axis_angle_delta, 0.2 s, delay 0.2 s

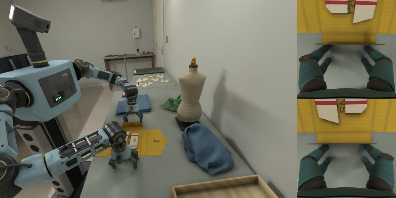R 464 -153 21, -3 20 -98, 99 13 0, 81, tips 18 -48 131, 19 49 131, -19 48 131, -19 -48 131. L 422 149 21, 2 -20 -98, -99 -14 1, 80, tips 18 48 131, 19 -48 131, -19 -48 131, -19 48 131. Base. Camera 676 -552 564, -18 87 -45, 98 17 -6

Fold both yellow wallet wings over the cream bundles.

right position: -0.3 2.2 0.7; rotation: 0.99 0.14 0.00 22.4; gripper: 7.9; thumb: 0.0 0.1 0.0; index: 0.0 -0.1 0.0; middle: 0.0 0.0 0.0; ring: 0.0 0.0 0.0
left position: 0.2 -2.2 0.6; rotation: -0.99 -0.16 0.00 22.8; gripper: 8.0; thumb: 0.1 0.1 0.0; index: 0.0 0.0 -0.1; middle: 0.0 0.0 0.0; ring: 0.0 0.0 0.0
base: 0.0 0.0 0.0
